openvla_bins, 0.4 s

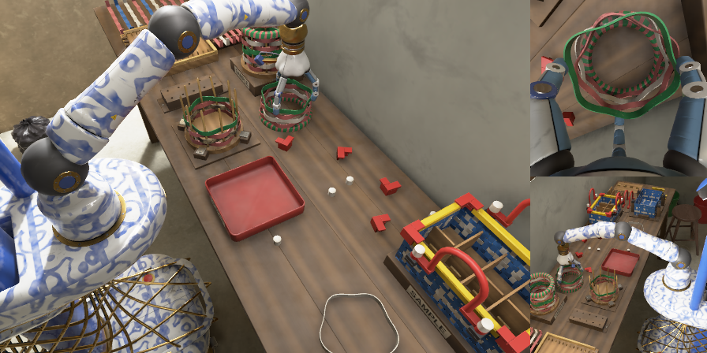R 78 -235 1070, 4 65 76, 58 -63 51, 136, tips 0 -80 146, 75 45 143, -52 32 148. Base. Camera 757, -1 -63 -77

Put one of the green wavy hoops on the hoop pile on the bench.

128 129 129 128 128 128 249 127 116 125 161 145 120 103 133 130 128 128 128
